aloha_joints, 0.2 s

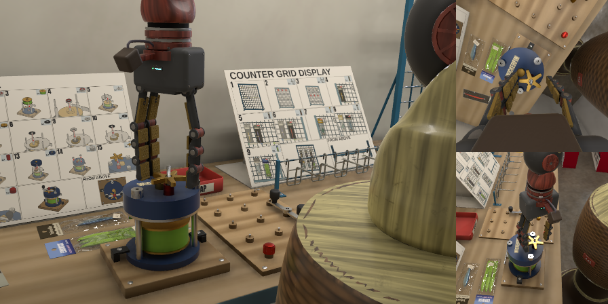R joints 15 -6 36 117 0 32 83, 403 -96 170, 0 0 -100, -99 13 0, 68. Torso joints 269. Camera 84 472 385, 36 -89 -28, -93 -38 2
[0.257, -0.108, 0.633, 2.049, 0.003, 0.561, 1.445, 0.51, 0.269]

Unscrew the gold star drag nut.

[0.252, -0.108, 0.631, 2.050, -0.001, 0.563, 1.934, 0.33, 0.269]
